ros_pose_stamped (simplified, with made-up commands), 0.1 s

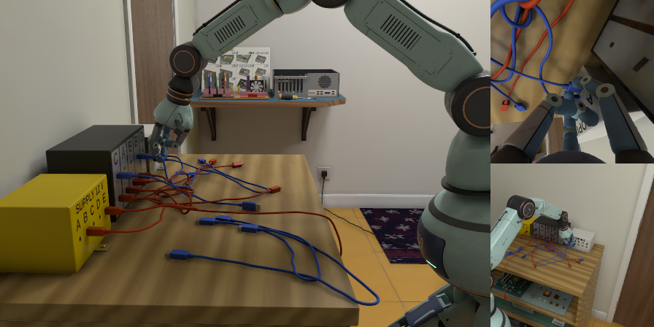R 633 -182 874, 32 -17 -93, 92 -17 35, 21, tips 0 28 102, 13 0 147, -15 2 148. Base. Camera 405 944 1160, 2 -96 -26, -100 -2 -1
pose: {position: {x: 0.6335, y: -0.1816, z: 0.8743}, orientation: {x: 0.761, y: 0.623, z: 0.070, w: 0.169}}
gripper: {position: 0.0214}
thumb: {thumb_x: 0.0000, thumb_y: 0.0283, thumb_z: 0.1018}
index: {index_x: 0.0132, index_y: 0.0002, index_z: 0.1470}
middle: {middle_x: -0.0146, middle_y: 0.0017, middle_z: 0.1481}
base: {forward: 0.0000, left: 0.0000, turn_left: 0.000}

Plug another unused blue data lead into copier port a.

pose: {position: {x: 0.6347, y: -0.1816, z: 0.8748}, orientation: {x: 0.756, y: 0.613, z: 0.109, w: 0.203}}
gripper: {position: 0.0067}
thumb: {thumb_x: 0.0000, thumb_y: 0.0282, thumb_z: 0.1021}
index: {index_x: -0.0002, index_y: 0.0014, index_z: 0.1421}
middle: {middle_x: 0.0000, middle_y: 0.0019, middle_z: 0.1427}
base: {forward: -0.0001, left: 0.0000, turn_left: 0.000}
